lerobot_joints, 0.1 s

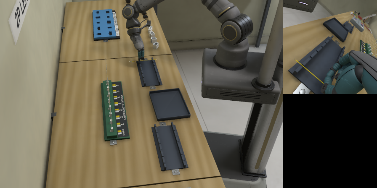R joints 36 51 34 83 5 75 -116, 459 -12 829, -11 -3 -99, -30 95 0, 0, tips 15 34 91, 16 44 92, 6 37 62. Torso joints 502. Base. Camera 259 1247 1647, 12 -77 -63, -99 -16 0
{"j1.pos": 35.8, "j2.pos": 51.3, "j3.pos": 33.7, "j4.pos": 82.6, "j5.pos": 4.9, "j6.pos": 74.5, "j7.pos": -115.6, "grip.pos": 0, "thumb_x.pos": 14.7, "thumb_y.pos": 33.9, "thumb_z.pos": 91.1, "index_x.pos": 15.9, "index_y.pos": 43.6, "index_z.pos": 91.8, "middle_x.pos": 5.6, "middle_y.pos": 36.7, "middle_z.pos": 62.5, "t1.pos": 502.0, "forward.pos": 0.0, "left.pos": 0.0, "turn_left.pos": 0.0}

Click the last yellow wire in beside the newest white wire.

{"j1.pos": 35.4, "j2.pos": 54.4, "j3.pos": 32.5, "j4.pos": 81.7, "j5.pos": 4.3, "j6.pos": 72.2, "j7.pos": -116.2, "grip.pos": 0, "thumb_x.pos": 14.7, "thumb_y.pos": 35.8, "thumb_z.pos": 89.1, "index_x.pos": 16.1, "index_y.pos": 41.3, "index_z.pos": 90.6, "middle_x.pos": 5.7, "middle_y.pos": 36.6, "middle_z.pos": 59.5, "t1.pos": 502.0, "forward.pos": 0.0, "left.pos": -0.1, "turn_left.pos": 0.0}
